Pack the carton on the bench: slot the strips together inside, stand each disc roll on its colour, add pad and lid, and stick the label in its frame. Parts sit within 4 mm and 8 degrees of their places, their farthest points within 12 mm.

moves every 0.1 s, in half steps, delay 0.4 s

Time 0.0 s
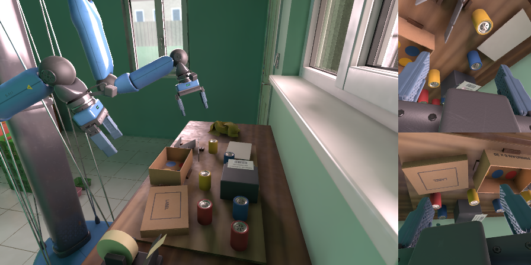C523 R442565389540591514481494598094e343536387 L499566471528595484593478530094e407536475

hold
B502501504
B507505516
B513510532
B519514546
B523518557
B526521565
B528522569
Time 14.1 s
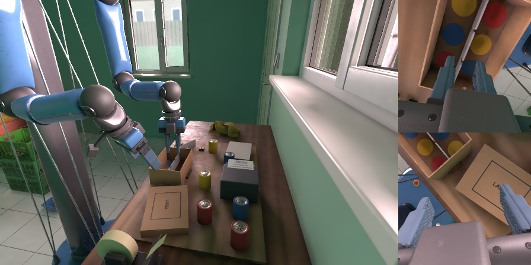C523 R463579389531588535575500433094e372535400 L478595433499600493400500503027e418536491

L515506552504426495500
L517504553503424493500
L516504555503424493500
L516504555503424493500
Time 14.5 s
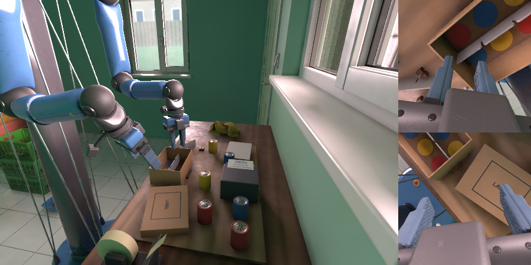C523 R464579389531588535575500433094e372535400 L482595446503600498417502444032e415536494

L517504553502426490500
L516504555500426489500
L514504554500424489500
L517504553500424489500
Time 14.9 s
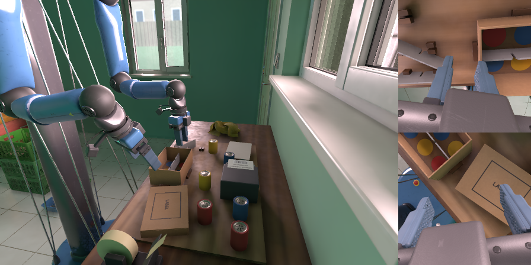C523 R464579389531588535575500433094e372535400 L485596458507600504461506408032e413537497

L517504553499426487500
L515506552499430487500
L512512542498440488500
L510516533499454491500
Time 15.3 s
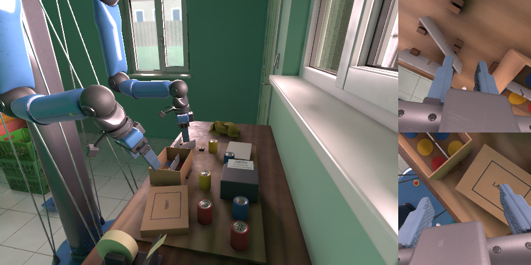C523 R464579389531588535575500433094e372535400 L489597470510599509517507402032e410537498

L505516519501472494500
L502514510499488497500
hold
hold
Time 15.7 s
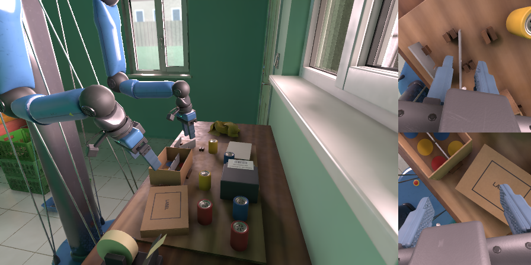C523 R464579389531588535575500433094e372535400 L492599480513598514565502424032e409537498

hold
hold
L498508499
L498518499
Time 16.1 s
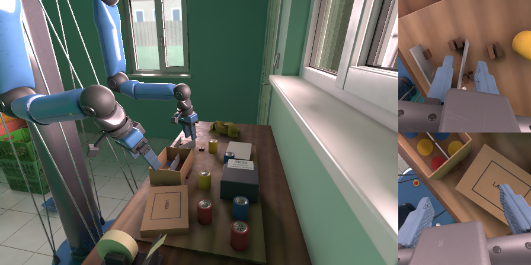C523 R464579389531588535575500433094e372535400 L493602483514598515574500433032e409537498

L500528500
L500534500
L500530500
L501520498
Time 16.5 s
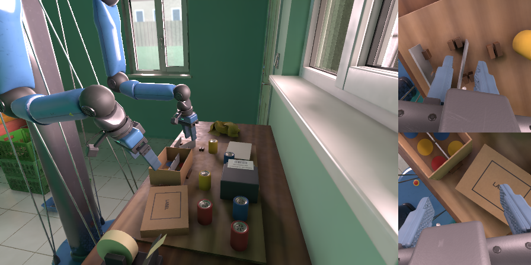C523 R463579389531588535575500433094e372535400 L493603483514598515574500433032e409537498

L501508498501500498500
L500502500
hold
L500500500500500500467
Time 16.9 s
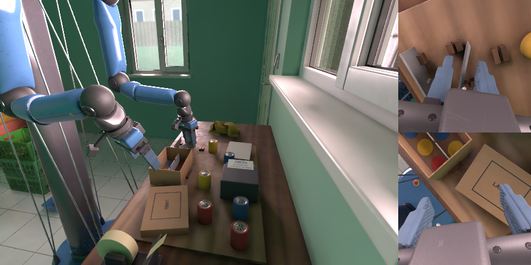C523 R464579389531588535575500433094e372535400 L493610483513598515574500433032e410537498

hold
hold
hold
hold
hold
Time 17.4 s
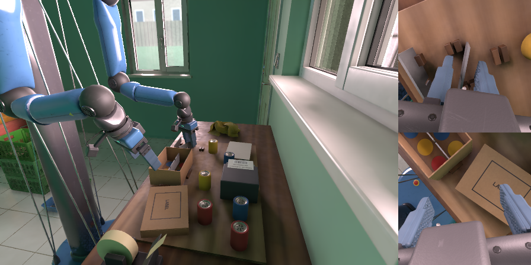C523 R463579389531588535575500433094e372535400 L493611483514598516574500433032e410537498

hold
hold
L499492502
L500482500
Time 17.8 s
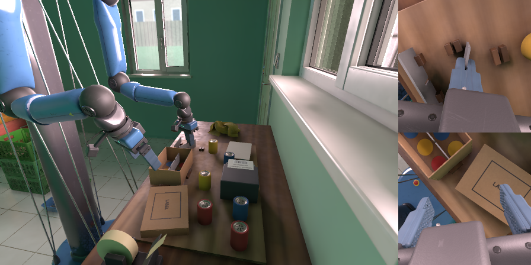C523 R464579389531588535575500433094e372535400 L493611483514598516574500433001e410537498

L498468495499502502500
L496454485499506502500
L493446465499516502500
L491444446500526504500
L486442426499536506500
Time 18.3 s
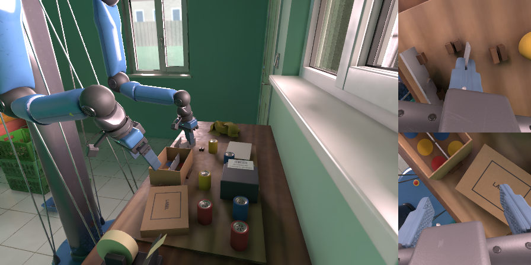C523 R464579389531588535575500433094e372535400 L493608483514598515574500433001e410537498

L485444413497542507500
L484454406497544507500
L484466402497546507500
L481480396498550506500
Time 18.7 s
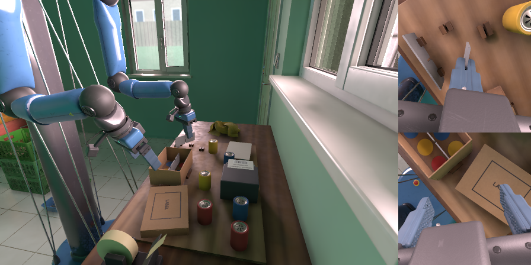C523 R463579389531588535575500433094e372535400 L491596474514598513563502422001e409537498

L482492394498552506500
L481500392496552505500
L480504394496550505500
L483510408497544503500
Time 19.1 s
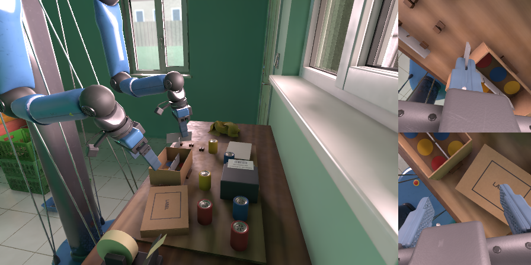C523 R464579389531588535575500433094e372535400 L488587456513599508537502407001e414536496

L488514427497536501500
L492514453497522501500
L496512479497510501500
L499508493498504499500
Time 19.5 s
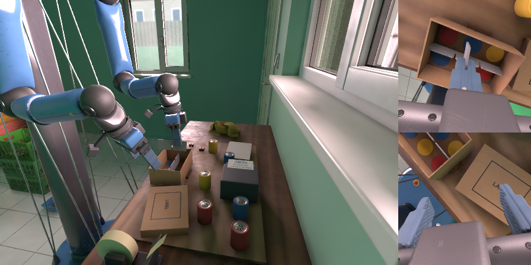C523 R464579389531588535575500433094e372535400 L483587433511599502499502400001e420535488

hold
hold
hold
L502506501
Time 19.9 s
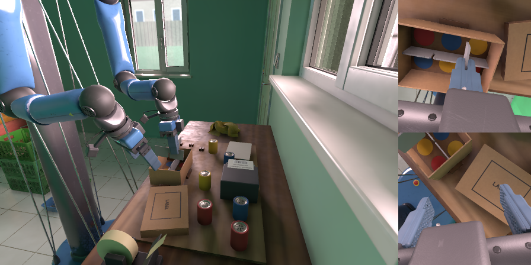C523 R464579389531588535575500433094e372535400 L481590421511599498480500402001e423535483

L502514501
L502516501
L504514502
L504510500500500496500
L503508499498500490500
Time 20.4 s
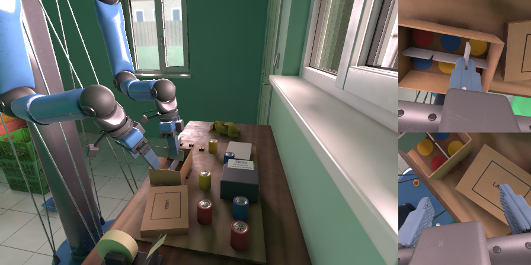C523 R463579389531588535575500433094e372535400 L481590421511599498480500402001e423535483

L498510499497500488500
L496514500497500488500
L496522500
L497530501499500497500
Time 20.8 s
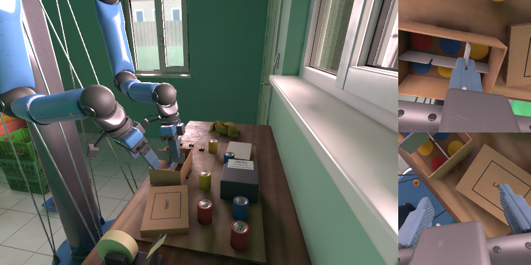C523 R464579389531588535575500433094e372535400 L482594421512599498480500402001e423535483

L499534502
L499532502
L500530500
L498532499
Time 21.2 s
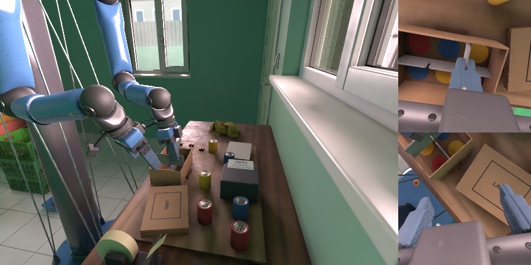C523 R463579389531588535575500433094e372535400 L481597421520598496480500402001e420535486

L500532500
L500530500
L500526500
L499520502
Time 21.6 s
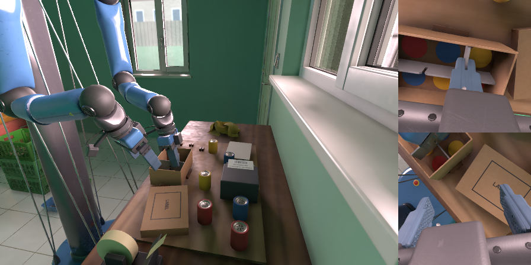C523 R463579389531588535575500433094e372534400 L481604421520598496480500402001e420535486

hold
hold
hold
L499504502
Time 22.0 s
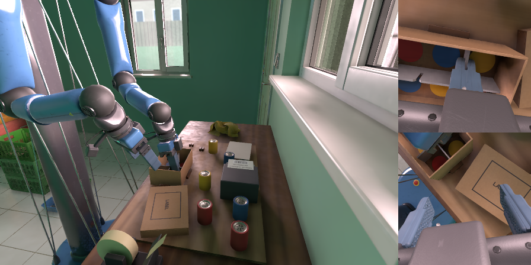C523 R463579389531588535575500433094e372535400 L481609421520598496480500402001e421535485

L499500502502500501514
hold
R500498500
L500500500
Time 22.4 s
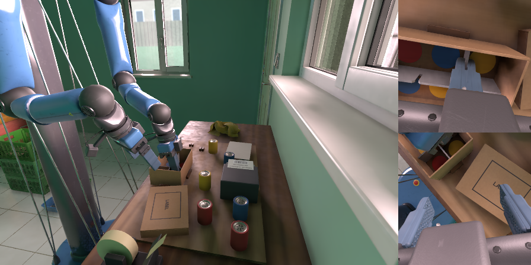C523 R463579389531588535575500433094e372534400 L481610421520598495480499402001e421535485

hold
hold
L500494500
L500488500
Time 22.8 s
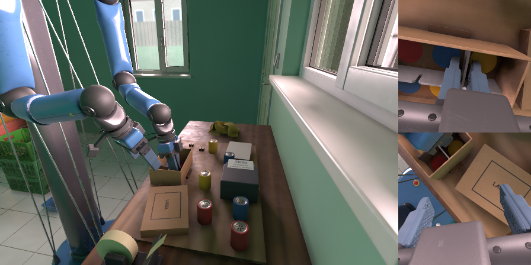C523 R464579389531588535575500434094e372535400 L481610421520598496480500402015e421535485

L500478500
L500466500500500500503
L499454502
L499448506500496500509
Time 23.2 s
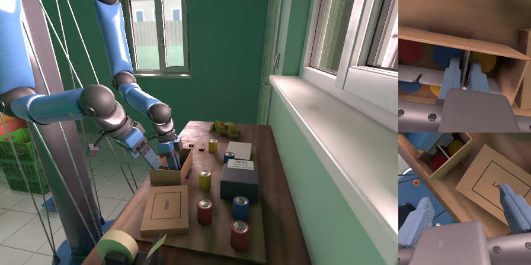C523 R464579389531588535575500433094e372535400 L481609421520598496480500402015e421535485

L498454521499486502500
L498468540498474504509
L498484566498458504500
L494496589499444506500
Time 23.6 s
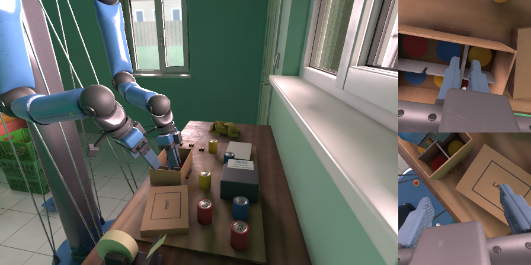C523 R464579389531588535575500433094e372535400 L481601422520598496480500402021e420535486

L493504602499436506500
L493508603500432504500
L493508603501430503500
L494506604504430502500
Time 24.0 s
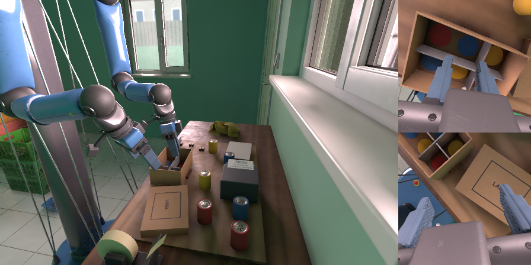C523 R464579389531588535575500434094e372535400 L481595433518598500505499400033e417536491

L494506604504432500500
L494508606504432500500
L494508606505432498500
L494510600506434496500
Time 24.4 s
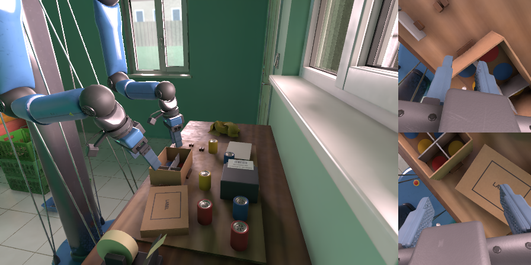C523 R464579389531588535575500434094e372535400 L479596456513599507554499416033e409537499

L497514584506446496500
L497518562505460498500
L499516537505476498500
L499514517503490499500
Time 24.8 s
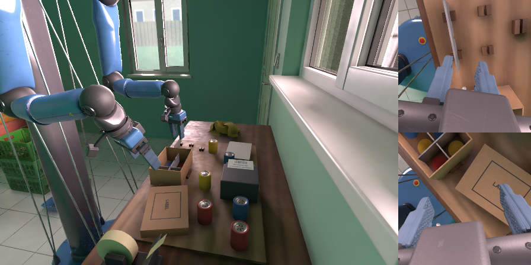C523 R464579389531588535575500433094e372535400 L478597476508599515586501449033e402536502

hold
hold
hold
L500508500
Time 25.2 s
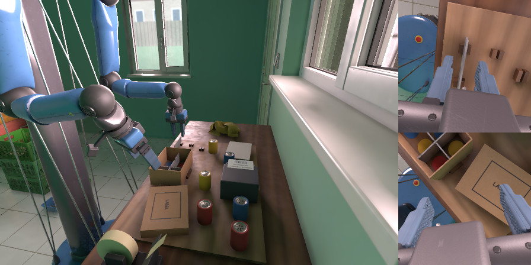C523 R464579389531588535575500433094e372535400 L477601490504598520598500479033e399536501

L500518500
L500528500
L503534499
L500530500
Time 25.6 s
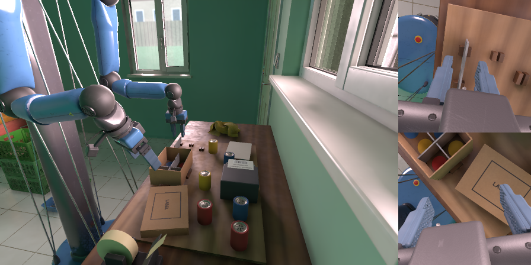C523 R464579389531588535575500433094e372535400 L477602491504598520598500480033e399536501

L500520500
L500510500
hold
hold
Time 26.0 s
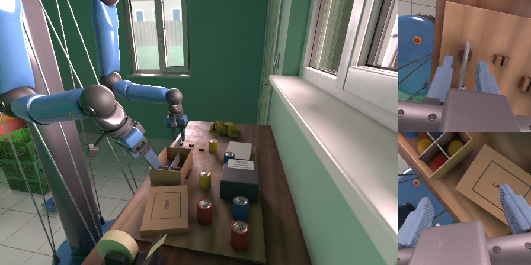C523 R464579389531588535575500433094e372535400 L478609491504598520598500480033e400536501

L498500499500500500466
hold
hold
hold
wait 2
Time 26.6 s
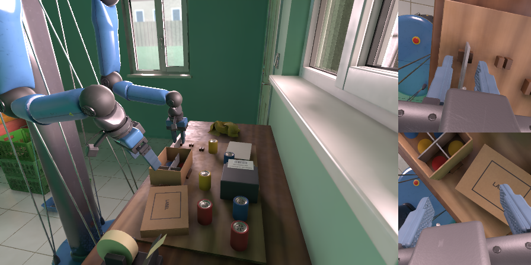C523 R464579389531588535575500433094e372535400 L477611490504598520598500480033e400536501

hold
hold
hold
hold
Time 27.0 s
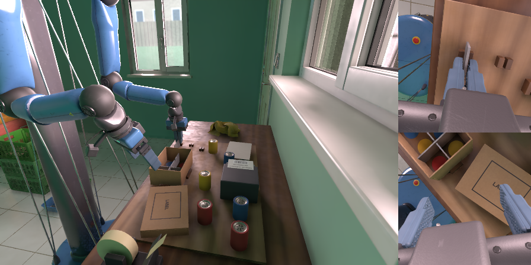C523 R464579389531588535575500433094e372535400 L477611490504598520598500480002e400536501

L500492500
L500482500
L502466496500504500500
L501454487499510502500
L505446467498526504500
L507442449496542505500
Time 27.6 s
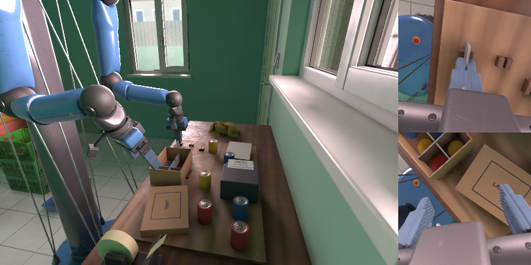C523 R464579389531588535575500433094e372535400 L477610490504598520598500480001e400536501

L510440430495556507500
L511442418494566508500
L512454412494570508500
L511468409495572507500
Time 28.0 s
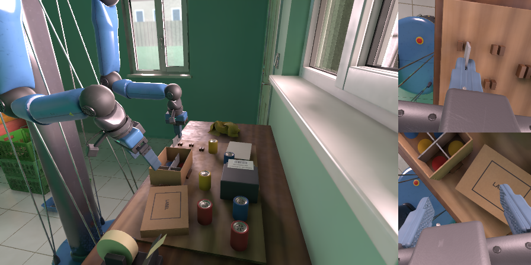C523 R464579389531588535575500433094e372535400 L478601487505598519595501470001e400536502

L511482409494574504500
L511494409494576504500
L511502409495576502500
L513504410496574500500
